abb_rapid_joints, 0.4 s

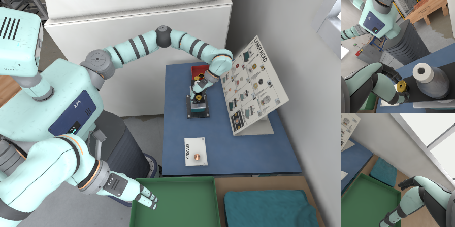R joints 118 71 -77 117 -125 99 -136, 480 -139 351, 0 0 -100, 100 0 0, 81, tips 13 -10 103, 18 89 104, 3 90 105. L joints 77 75 -69 75 -92 120 29, 474 350 157, -1 1 -100, 61 79 0, 35, tips 13 -16 104, 18 -63 105, 4 -64 105. Torso joints 225. Base. Camera 636 -160 801, -32 48 -82, 91 41 -11
T_ROB_R: MoveAbsJ [118.3,70.8,-77.3,117.3,-125.4,98.9,-135.9], vmax, fine, tool0;
T_ROB_R: g_MoveTo 80.6;
T_ROB_R: Set_thumb [12.6,-10.3,103.3];
T_ROB_R: Set_index [17.8,89.0,104.3];
T_ROB_R: Set_middle [3.4,89.6,105.3];
T_ROB_L: MoveAbsJ [76.6,74.8,-69.3,75.5,-92.1,120.5,29.4], vmax, fine, tool0;
T_ROB_L: g_MoveTo 34.9;
T_ROB_L: Set_thumb [12.8,-15.9,104.4];
T_ROB_L: Set_index [17.6,-63.2,105.5];
T_ROB_L: Set_middle [3.8,-63.6,105.5];
Set_torso [224.8];
Set_base [0.0,0.0,0.0];

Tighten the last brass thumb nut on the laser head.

T_ROB_R: MoveAbsJ [118.2,70.7,-77.3,117.2,-125.4,98.9,-135.9], vmax, fine, tool0;
T_ROB_L: MoveAbsJ [56.9,88.8,-51.2,94.8,-75.1,76.8,94.0], vmax, fine, tool0;
T_ROB_L: g_MoveTo 34.8;
T_ROB_L: Set_thumb [12.7,-15.5,104.4];
T_ROB_L: Set_index [17.3,-63.9,105.6];
T_ROB_L: Set_middle [3.3,-64.1,105.0];
